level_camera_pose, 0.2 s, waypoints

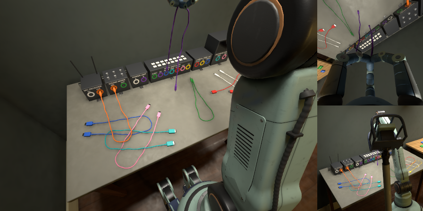R 70 135 533, -7 95 30, -72 -25 65, 2, tips 0 -8 134, 8 5 133, -8 5 134. Base. Camera 589, 0 79 61, 100 0 0
R518534383493595530428475565002t500500500i500500500m500500500 B500500500

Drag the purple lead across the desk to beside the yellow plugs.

R507541385492596525411481542000t500507495i493495494m508495494 B500501500
